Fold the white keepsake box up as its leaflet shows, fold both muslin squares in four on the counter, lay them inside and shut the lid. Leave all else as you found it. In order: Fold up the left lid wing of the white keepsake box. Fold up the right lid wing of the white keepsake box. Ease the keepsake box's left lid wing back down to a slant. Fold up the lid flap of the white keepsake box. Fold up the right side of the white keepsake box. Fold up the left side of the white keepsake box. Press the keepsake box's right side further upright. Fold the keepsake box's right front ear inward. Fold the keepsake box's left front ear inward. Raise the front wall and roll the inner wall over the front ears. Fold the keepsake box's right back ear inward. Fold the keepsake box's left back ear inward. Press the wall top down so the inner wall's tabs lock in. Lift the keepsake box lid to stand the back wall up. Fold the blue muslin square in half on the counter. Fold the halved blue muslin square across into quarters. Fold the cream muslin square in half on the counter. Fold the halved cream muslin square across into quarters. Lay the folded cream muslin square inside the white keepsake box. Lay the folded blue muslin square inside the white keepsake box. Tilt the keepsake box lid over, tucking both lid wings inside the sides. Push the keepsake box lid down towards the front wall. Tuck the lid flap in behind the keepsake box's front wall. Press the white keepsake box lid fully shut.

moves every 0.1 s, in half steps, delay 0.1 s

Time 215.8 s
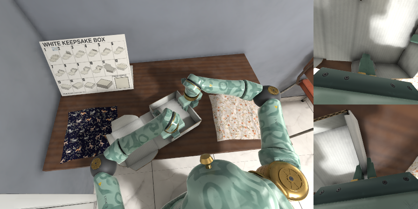C560 R537687354500600500585500553009e608635339 L518687319518598511583479552000e450651274

L480500504e490506493
L468500502
L461500498
L458502490
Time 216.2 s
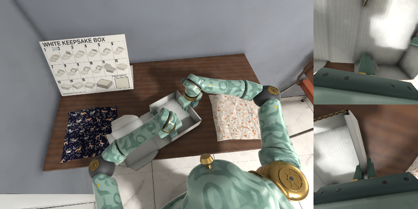C560 R537687354500600500585500553009e608635338 L515687319518598511583479552000e448651273

L460502482
L466498474
L472492475
L479480483
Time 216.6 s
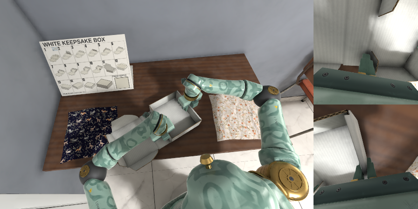C560 R537687354500600500585500553009e608635338 L506687316518598511583479552000e440652268

L485468495
L490460502
L494458504
L499456506
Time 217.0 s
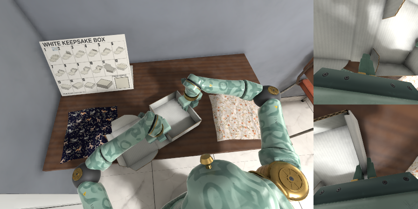C560 R537687354500600500585500553009e608635338 L503681314518598511583479552000e437648267

L507456508
L514460507
L518464509500498500500
L527474513502496496500
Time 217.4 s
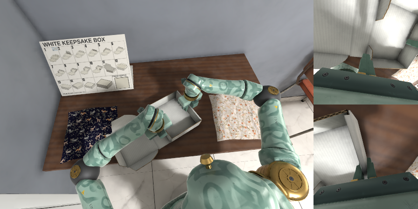C560 R537687354500600500585500553009e608635338 L504672315518598511583479552000e438641269

L536486518505494494500
L539494520509492491500
L541496520509492491500
L544498519507492490500e530522515
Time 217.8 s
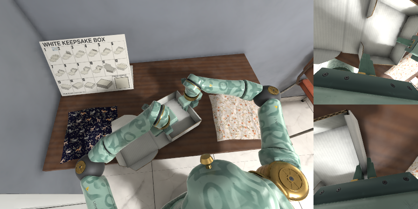C560 R537687354500600500585500553009e608635338 L511668318521597515580474554000e443641272

L544496519507490490500
L543496521507490490500
L543496521509492491500
L544496519509492491500
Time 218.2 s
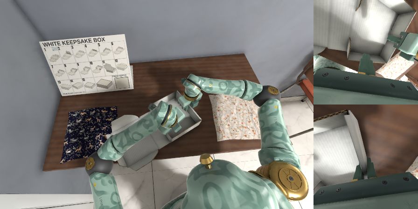C560 R537687354500600500585500553009e608635339 L520667322526594522574466558000e449644275

L544496519509492491500e522500509
L544498519507492490500e522500509
L541498520507492490500e525504508
L540502522506494492500e526502511
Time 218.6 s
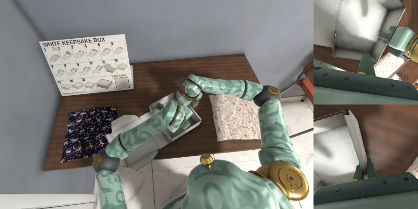C560 R537687354500600500585500553009e608635338 L529666326531591529568458560000e454645277

L540504522504496496500e526492511
L538510523e530492512
L536512522e530488511
L536512522e530486511
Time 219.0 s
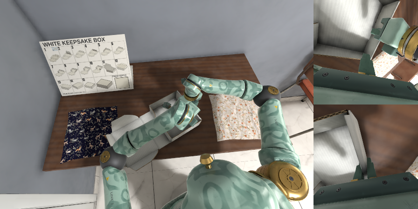C560 R537687354500600500585500553009e608635339 L538667331533589532565454561000e461644280

L536510522e531488509
L529510519e528494507
L520508514e520494505
L512504508e508494502
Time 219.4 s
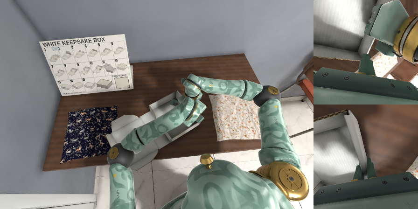C560 R537687354500600500585500553009e608635338 L545670335533589532565454561000e467642282

hold
hold
hold
L499502502
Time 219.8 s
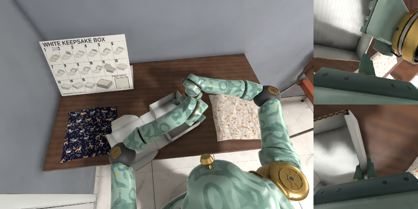C560 R537687354500600500585500553009e608635338 L546670336533589533565454561000e468641282

L499506502
L501510503
L501512503
L504510502
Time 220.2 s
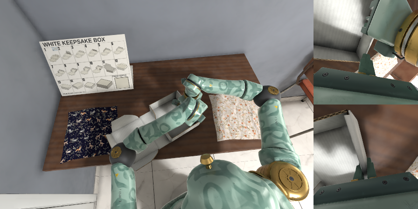C560 R537687354500600500585500553009e608635338 L546672336533589533565454561000e468642282

L502510501
L502510501
L501510503
R500500500500500500500 L500500500
